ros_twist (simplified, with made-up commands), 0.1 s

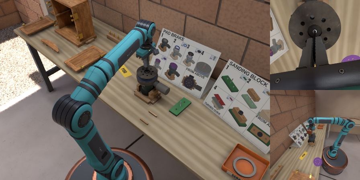R 503 37 245, 1 0 -100, -100 8 -1, 5. Base. Camera -327 -559 1084, 54 45 -71, 60 -80 -5

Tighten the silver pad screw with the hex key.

twist: {linear: {x: 0.007, y: -0.002, z: -0.001}, angular: {x: 0.00, y: 0.01, z: -0.46}}
gripper: {position: 0.000}
cmd_vel: {linear: {x: 0.000, y: 0.000}, angular: {z: 0.00}}
